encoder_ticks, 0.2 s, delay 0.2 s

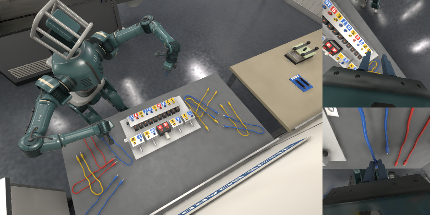R joints 108 53 -123 118 -66 76 68, 314 -211 952, -38 9 -92, -23 -97 0, 11. L joints 117 42 -106 78 -66 102 -138, 501 266 1148, -11 -2 -99, -11 99 -1, 32. Torso joints 427. Base. Camera 814 -380 1955, -24 44 -87, 87 50 1
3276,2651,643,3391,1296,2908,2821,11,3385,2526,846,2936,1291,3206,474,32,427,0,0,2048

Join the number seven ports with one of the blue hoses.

3462,2714,680,3538,1224,2954,2923,0,3319,2355,857,2670,1466,3327,634,32,428,0,0,2048
